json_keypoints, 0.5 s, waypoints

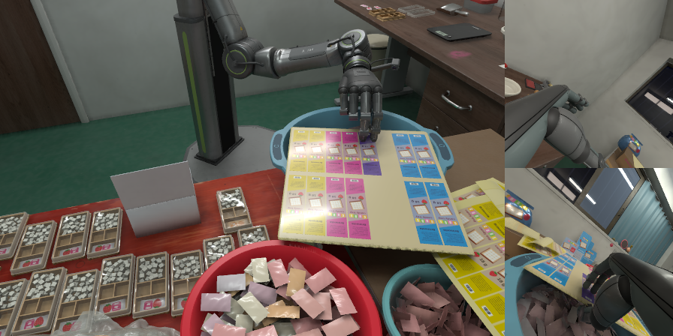R 707 -447 144, 27 -51 -82, 32 -75 58, 34, tips 18 28 148, 27 79 149, 4 79 149, -12 48 79, -26 47 71. L 673 371 340, 48 -87 -12, -88 -46 -11, 114, tips 18 13 147, 25 -124 148, 5 -124 149, -15 -125 145, -33 -123 122. Camera 865 -1139 601, -44 64 -63, 85 53 -6
{"right": {"points": [675.2, -385.9, 241.8, 698.7, -427.1, 128.3, 716.0, -467.5, 159.3], "thumb": [18.0, 27.5, 147.6], "index": [26.7, 79.1, 149.1], "middle": [4.0, 79.0, 148.8], "ring": [-11.9, 47.9, 78.7], "little": [-25.6, 46.8, 71.3]}, "left": {"points": [615.9, 476.0, 354.3, 614.1, 340.2, 332.9, 732.0, 402.6, 348.1], "thumb": [17.9, 12.6, 147.0], "index": [25.1, -124.1, 148.4], "middle": [4.7, -124.5, 149.1], "ring": [-14.9, -125.3, 144.7], "little": [-33.4, -123.0, 122.4]}}

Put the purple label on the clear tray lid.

{"right": {"points": [673.6, -384.0, 241.4, 697.9, -426.8, 129.1, 714.7, -464.4, 158.4], "thumb": [17.8, 28.9, 147.4], "index": [26.7, 79.3, 149.1], "middle": [4.0, 77.4, 148.8], "ring": [-11.9, 47.9, 78.8], "little": [-25.4, 46.9, 71.3]}, "left": {"points": [615.8, 475.6, 354.6, 614.0, 339.8, 333.0, 731.9, 402.2, 348.4]}}
